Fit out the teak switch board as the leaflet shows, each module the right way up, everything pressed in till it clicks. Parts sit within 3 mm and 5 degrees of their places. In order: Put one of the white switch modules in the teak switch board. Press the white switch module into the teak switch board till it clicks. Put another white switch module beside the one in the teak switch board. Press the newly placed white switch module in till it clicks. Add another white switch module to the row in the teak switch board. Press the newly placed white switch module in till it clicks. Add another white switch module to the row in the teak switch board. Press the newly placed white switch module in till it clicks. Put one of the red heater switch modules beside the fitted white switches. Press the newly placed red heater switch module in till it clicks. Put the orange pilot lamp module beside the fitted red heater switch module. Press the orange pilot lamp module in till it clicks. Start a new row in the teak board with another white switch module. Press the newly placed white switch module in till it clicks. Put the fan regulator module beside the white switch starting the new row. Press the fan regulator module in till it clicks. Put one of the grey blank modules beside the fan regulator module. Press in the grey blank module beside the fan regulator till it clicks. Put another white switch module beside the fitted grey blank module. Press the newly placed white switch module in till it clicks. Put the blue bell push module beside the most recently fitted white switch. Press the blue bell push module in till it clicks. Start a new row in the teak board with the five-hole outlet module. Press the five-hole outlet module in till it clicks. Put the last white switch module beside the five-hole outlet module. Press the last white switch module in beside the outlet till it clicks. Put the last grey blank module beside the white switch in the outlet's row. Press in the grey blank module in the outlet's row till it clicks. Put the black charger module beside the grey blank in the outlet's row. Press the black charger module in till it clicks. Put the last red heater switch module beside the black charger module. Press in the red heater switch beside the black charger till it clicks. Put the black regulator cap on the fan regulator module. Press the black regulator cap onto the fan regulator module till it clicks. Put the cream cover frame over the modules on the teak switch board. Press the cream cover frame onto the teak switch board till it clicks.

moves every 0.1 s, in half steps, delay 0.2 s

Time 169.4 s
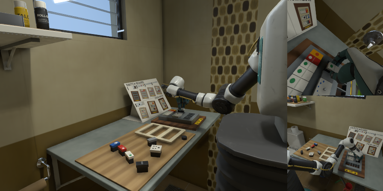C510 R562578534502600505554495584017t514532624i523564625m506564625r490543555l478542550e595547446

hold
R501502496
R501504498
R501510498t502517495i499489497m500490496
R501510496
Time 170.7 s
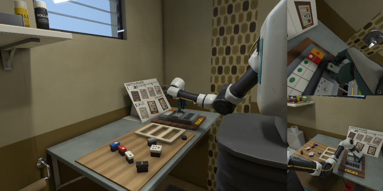C510 R563580534501600506554495584018t514531624i523564625m506564625r490543555l478542550e596548445

R499476496t500492499i500507499m500507499r500499502l500499501
R503458499500500500500t500492500i500506500m500506500r500498506l501498505
R510460514496500501500t501495500r500499504l500499504
R520480528491500501500r500497504l501498504
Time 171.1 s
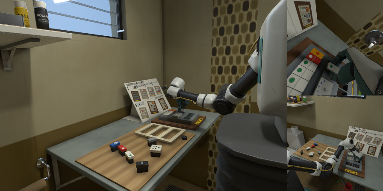C510 R563579534501600505554495584027t514526624i523568625m506568625r490543556l478542551e596547445

R520494530493500502500r500498504l500499504
R513502519495500503500l501499504
R506510506
R503516499t500501500r500500502
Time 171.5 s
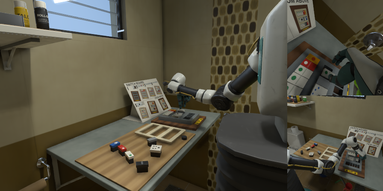C510 R566575539500600501554499584036t515521624i523572625m506572625r490540563l478539557e595542450

R501522496l500500501
R501526496
R503530497r500501501
R503530497
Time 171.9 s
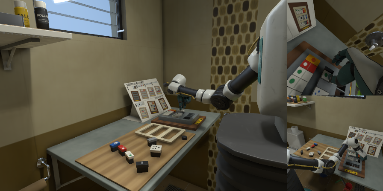C510 R566578539500600500554500584036t516521624i523572625m506572625r490540565l479539559e595542450

R503536497t499501501
R501532496t499501501
hold
hold
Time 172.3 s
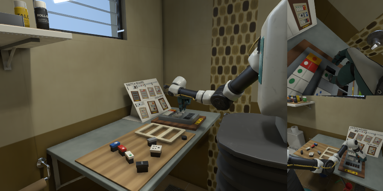C510 R566581540499600501554500584036t514520624i523572625m506572625r490540566l479539560e595543449

hold
R501510496
R500486494500502494500
R495452490502506494500
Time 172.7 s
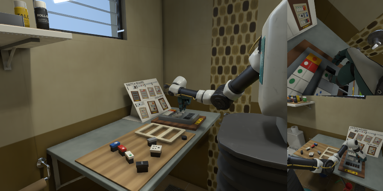C510 R566581540498600500553501584036t515521624i523572625m506572625r490540566l479539560e595542450

R483424480503512497500
R460432454503528499500
R438464432500544500500t500499500
R423488420500554500500
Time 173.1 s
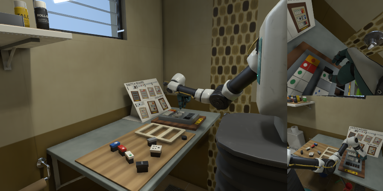C510 R564572538500600500559500581034t515522625i523572625m506572625r490540566l479539560e591541450

R422496422501554498500
R437498435501546498500
R455498452498534499500
R478496472498518499500
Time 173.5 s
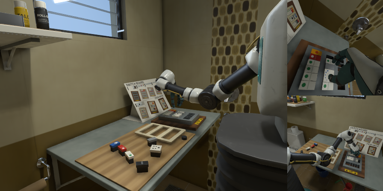C510 R551569525500600501581500559035t515521625i523572625m506572625r490540566l479539560e576540445

R492496487500506500500
hold
hold
hold
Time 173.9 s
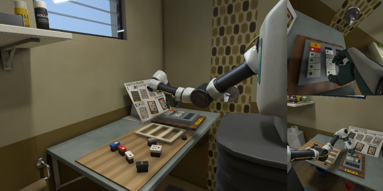C510 R545570519501600500589499546035t515521625i523572625m506572625r490540566l479539560e569538442

hold
hold
R501498496
hold
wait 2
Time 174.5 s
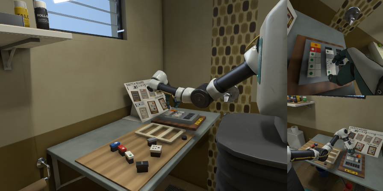C510 R545570518500600500589499546035t515521625i523572625m506572625r490540566l479539560e569538442

B500503503
B500512510
B500525521
R495492490500500500500 B499538532
B498550542
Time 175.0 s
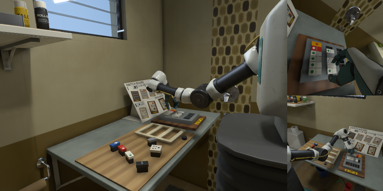C510 R541570516500600500588500548035t515521625i523572625m506572625r490540566l479539560e564538437

B498558548
B497563553
B497565555
B497564555
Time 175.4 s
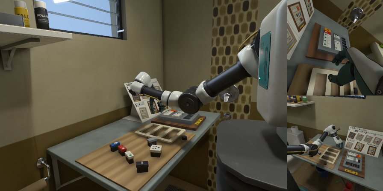C510 R514570492500600500582500557035t515521625i523572625m506572625r490540566l479539560e547538420

B497560551
B498554546
B499543537
B499532527
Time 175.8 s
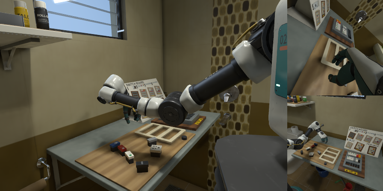C510 R480570455500600500572500569035t515521625i523572625m506572625r490540566l479539560e524538389

B499519516
hold
hold
hold
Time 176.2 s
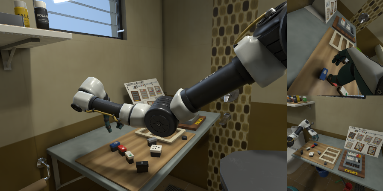C510 R464569432500600500566499575035t515521625i523572625m506572625r490540566l479539560e514538371

hold
hold
hold
hold
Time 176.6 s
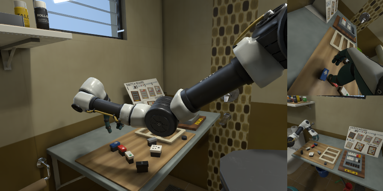C510 R465570433500600500566500575035t515521625i523572625m506572625r490540566l479539560e514538370

hold
hold
R503496499
hold
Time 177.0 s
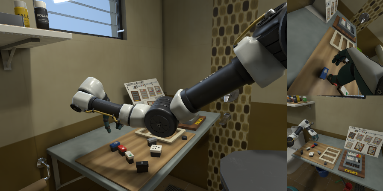C510 R464570433500600500566500575035t515521625i523572625m506572625r490540566l479539560e514538370

R501502496t500491500i500509500m500509500
R502518494t500489500i500511500m500511500
R501532492m500509500
R501536492
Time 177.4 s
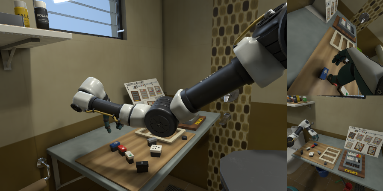C510 R464571433500600500566500575045t515517625i523577625m506577625r490540566l479539560e514538370

R500534494
R502530494
R502528494502500501500
R503526497
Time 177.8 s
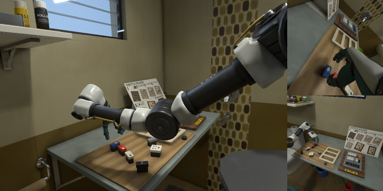C510 R464578432500600500566500575057t515511625i523583625m506583625r490540566l479539560e515540369

R503524499
R503522499
R501520496
R501516496
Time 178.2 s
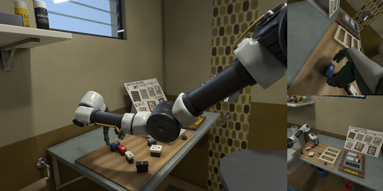C510 R464584432500600501566499575057t515511625i523583625m506583625r490540566l479539560e515541368

R501512496
hold
hold
R503496499
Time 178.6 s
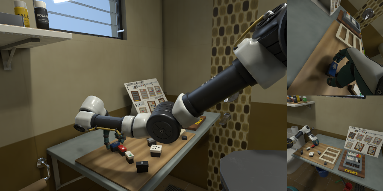C510 R464588431500600500566499575057t515511625i523583625m506583625r490540566l479539560e515541367

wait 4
R503494499
hold
hold
hold
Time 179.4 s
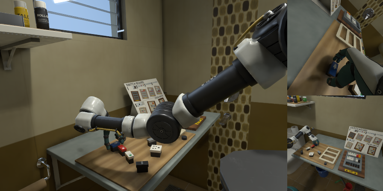C510 R464588432500600501566499575057t515511625i523583625m506583625r490540566l479539560e515541367

Rt500510500i500491500m500490500
Rt500512500i500488500m500488500
Rt500512500i500489500m500489500
Rt501505499i500498500m500498499
Rt502515497i500496499m500495498r500500497l500501498
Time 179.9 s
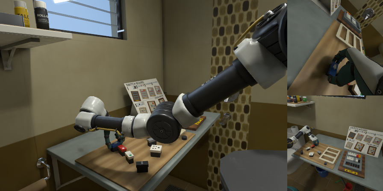C510 R464588432500600501566499575041t514518625i523574626m507574626r490540566l479539560e515541367

Rt502524494i499491498m499491497l501500497
Rt502524494i499489498m499489497r500500497l501500497
Rt502525493i499486497m499486496r500500497l501501498
Rr500500497l501500498
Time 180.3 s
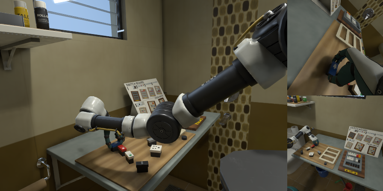C510 R464588432500600501566499575039t515520624i524575626m506575625r490540563l479539557e515541367

Rr500500497l500500498
Rr500500497l500500498
hold
R503486497t501525494m500487496r500501498l500501498
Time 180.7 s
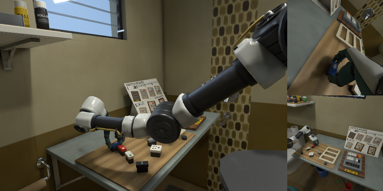C510 R464588432500600501566499575039t515520624i524574625m506574625r491540559l479540554e515541367

R503464497
R503438499
R501414498500498500500r499501498l500501499
R499412502500488500500
